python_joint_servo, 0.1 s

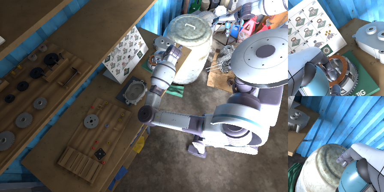R joints 62 140 -78 133 66 -11 48, 299 -653 151, 0 0 -100, 94 -35 0, 119, tips 21 -14 152, 30 130 154, 6 130 155. L joints 88 9 -75 107 29 -97 72, 627 -221 69, -2 -2 -100, -98 19 1, 6, tips 25 -38 134, 27 -73 135, 9 -56 78. Torso joints 447. Base. Camera 324 556 1185, 23 -37 -90, -89 -44 -5
right.servo_j([1.086, 2.437, -1.367, 2.315, 1.148, -0.194, 0.840])
right.gripper.move(0.119)
right.move_thumb(0.021, -0.014, 0.152)
right.move_index(0.030, 0.130, 0.154)
right.move_middle(0.006, 0.130, 0.155)
left.servo_j([1.534, 0.160, -1.308, 1.873, 0.513, -1.687, 1.265])
left.gripper.move(0.006)
left.move_thumb(0.025, -0.038, 0.134)
left.move_index(0.027, -0.073, 0.135)
left.move_middle(0.009, -0.056, 0.078)
torso.move(0.447)
base.move(0.000, 0.000, 0.000)

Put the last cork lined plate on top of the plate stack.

left.servo_j([1.534, 0.159, -1.307, 1.873, 0.515, -1.687, 1.264])
left.gripper.move(0.001)
left.move_thumb(0.026, -0.045, 0.131)
left.move_index(0.028, -0.066, 0.132)
